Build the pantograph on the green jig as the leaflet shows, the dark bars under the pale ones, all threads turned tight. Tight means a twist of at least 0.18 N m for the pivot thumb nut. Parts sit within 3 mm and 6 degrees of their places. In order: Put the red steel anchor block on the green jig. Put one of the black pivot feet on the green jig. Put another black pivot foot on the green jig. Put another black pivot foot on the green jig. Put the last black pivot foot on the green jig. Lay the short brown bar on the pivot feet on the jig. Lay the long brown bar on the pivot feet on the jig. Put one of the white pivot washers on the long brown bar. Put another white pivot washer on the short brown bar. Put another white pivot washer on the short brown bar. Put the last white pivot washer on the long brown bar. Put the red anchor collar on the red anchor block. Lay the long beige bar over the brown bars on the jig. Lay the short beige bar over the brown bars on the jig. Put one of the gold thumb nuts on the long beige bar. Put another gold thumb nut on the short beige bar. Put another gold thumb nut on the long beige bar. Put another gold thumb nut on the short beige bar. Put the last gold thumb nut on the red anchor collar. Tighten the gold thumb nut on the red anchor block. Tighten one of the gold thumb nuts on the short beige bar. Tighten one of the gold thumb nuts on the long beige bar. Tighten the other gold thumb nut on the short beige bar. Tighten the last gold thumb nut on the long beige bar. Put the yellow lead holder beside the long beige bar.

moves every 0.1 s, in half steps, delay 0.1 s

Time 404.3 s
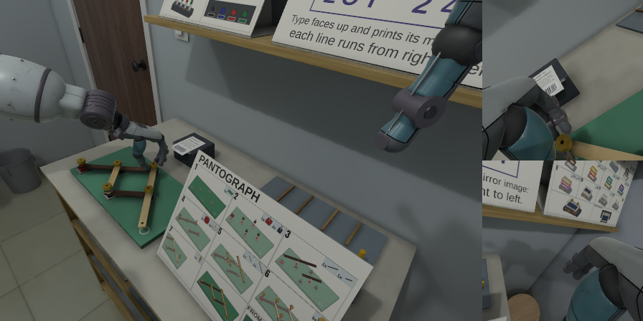C535 R549521296500600500600500507119t521486652i530630654m506630655e565497193 L433635433501600499436500423027t522466653i534418654m509418654e317535375

L502500501502424501500
L504500499500408502500
L504500499500398502500
L504500499501398504500
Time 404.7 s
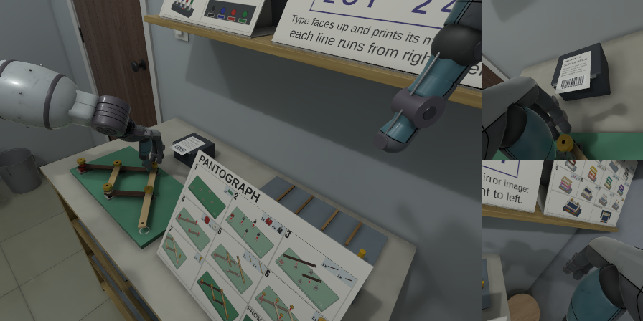C535 R549521296500600499600500507119t521486652i530630654m506630655e565497193 L434635433502600499489499401027t522466653i534418654m509418654e321540380

L502502500501430504500
L502500500501468506500
hold
hold
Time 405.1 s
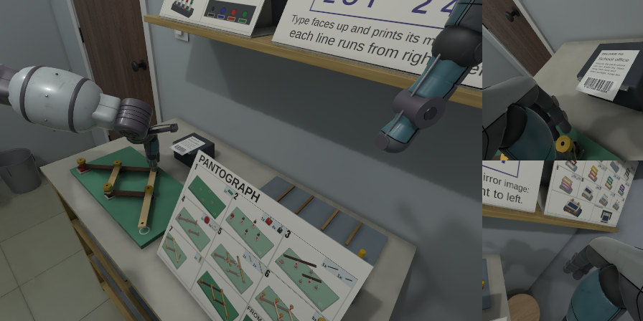C535 R549521296500600499600500507119t521486652i530630654m506630655e565497193 L434635434501600500530499405027t522466653i534418654m509418654e331547388

hold
hold
hold
L500502502
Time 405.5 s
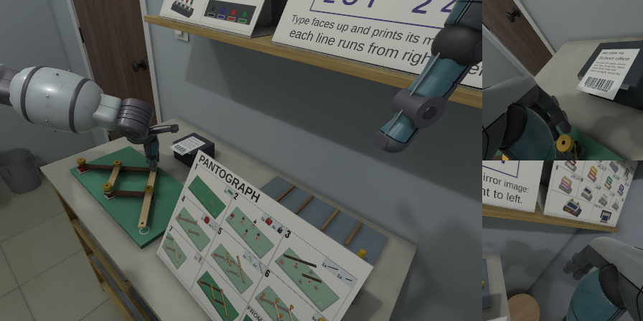C535 R549521296500600500600500507119t521486652i530630654m506630655e565497193 L434635433500600500530500405027t522466653i534418654m509418654e332548388

hold
L500502500
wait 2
Lt500498500i500501500m500502500
Lt500496500i500503500m500504500
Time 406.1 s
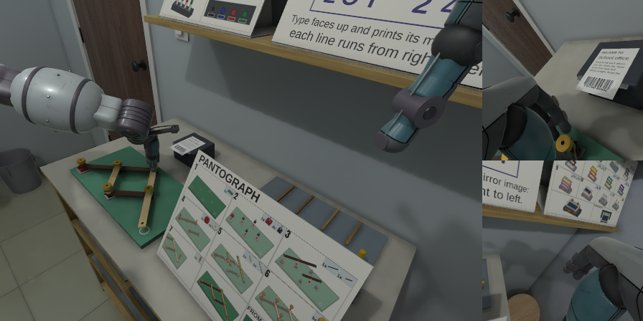C535 R549521296500600500600500507119t521486652i530630654m506630655e565497193 L434635434500600500530500405027t522466653i534418654m509418654e332548389

Lm500504500
Lt500496500i500503500m500504500
Lt500501500i500503500
Lt499500500i500499500m501500500
